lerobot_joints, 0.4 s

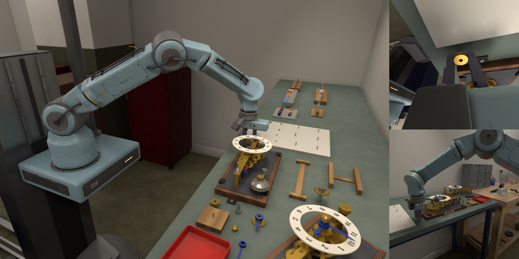R joints -24 55 19 72 -37 66 -63, 592 350 27, 1 -1 -100, 100 0 1, 23. Torso joints 533. Base. Camera 781 -530 461, -39 83 -41, 91 42 0
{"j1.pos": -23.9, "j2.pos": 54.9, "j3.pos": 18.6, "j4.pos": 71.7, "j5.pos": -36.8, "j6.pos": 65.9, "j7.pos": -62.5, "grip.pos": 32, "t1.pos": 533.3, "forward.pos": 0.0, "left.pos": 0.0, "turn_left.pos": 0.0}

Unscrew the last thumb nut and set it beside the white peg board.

{"j1.pos": -24.1, "j2.pos": 55.6, "j3.pos": 18.2, "j4.pos": 72.2, "j5.pos": -36.5, "j6.pos": 64.0, "j7.pos": -60.6, "grip.pos": 0, "t1.pos": 533.1, "forward.pos": 0.0, "left.pos": 0.0, "turn_left.pos": 0.0}
